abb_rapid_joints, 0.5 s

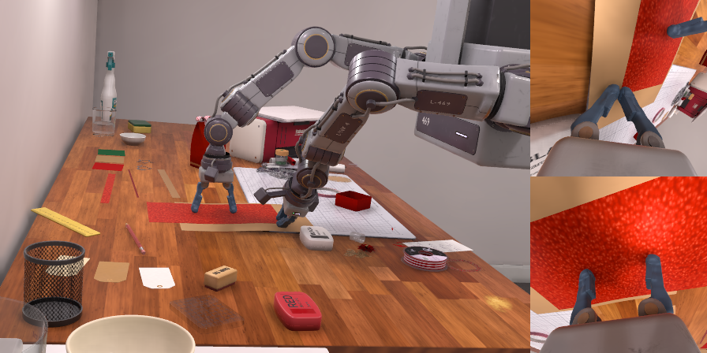R joints 105 5 3 67 6 -39 -99, 482 -251 15, -3 0 -100, 100 2 -3, 72. L joints 96 -14 45 84 8 5 12, 343 -157 23, 13 -61 -78, -3 -79 61, 0. Torso joints 531. Base. Camera 681 1204 439, -20 -95 -23, -98 18 10
T_ROB_R: MoveAbsJ [104.7,5.3,3.4,67.0,6.0,-39.2,-99.1], vmax, fine, tool0;
T_ROB_R: g_MoveTo 72.0;
T_ROB_L: MoveAbsJ [95.8,-13.9,44.5,84.2,8.3,5.5,12.0], vmax, fine, tool0;
T_ROB_L: g_MoveTo 0.0;
Set_torso [531.0];
Set_base [0.0,0.0,0.0];

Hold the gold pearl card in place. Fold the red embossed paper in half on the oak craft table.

T_ROB_R: MoveAbsJ [105.2,5.6,3.5,68.6,5.7,-36.6,-99.0], vmax, fine, tool0;
T_ROB_L: MoveAbsJ [95.3,-14.1,44.2,84.0,8.3,5.6,11.9], vmax, fine, tool0;
Set_base [-0.1,-0.1,0.0];
